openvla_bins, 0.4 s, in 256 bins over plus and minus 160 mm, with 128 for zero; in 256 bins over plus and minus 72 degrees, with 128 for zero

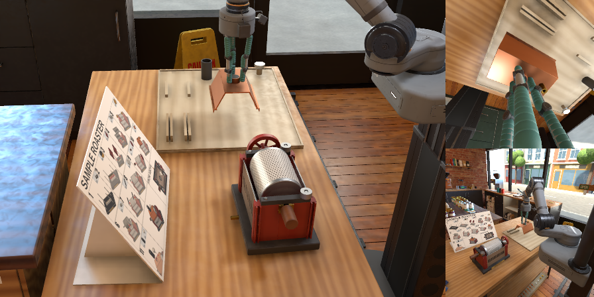R 36 -214 1593, -3 84 54, -97 -15 18, 30. Base. Camera 877, 2 -84 -54

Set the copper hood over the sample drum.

144 152 57 128 127 127 43 128 128 128
